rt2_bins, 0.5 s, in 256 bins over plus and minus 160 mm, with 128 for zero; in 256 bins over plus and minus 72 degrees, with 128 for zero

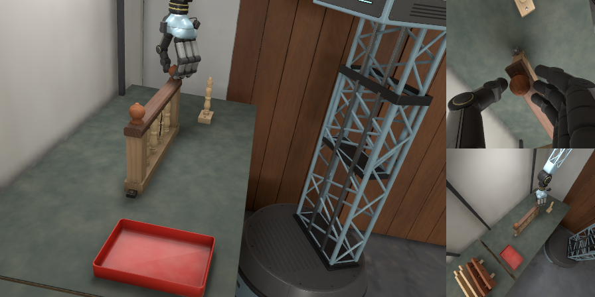R 605 -135 236, 1 0 -100, -59 81 0, 46, tips 0 -36 176, 30 33 178, 0 34 178, -30 33 178. Camera 772 954 571, -28 -83 -49, -96 25 13

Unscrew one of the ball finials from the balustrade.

0 128 128 128 129 128 45 178 128 128 128 128 128 128 128 128 128 128 128 128
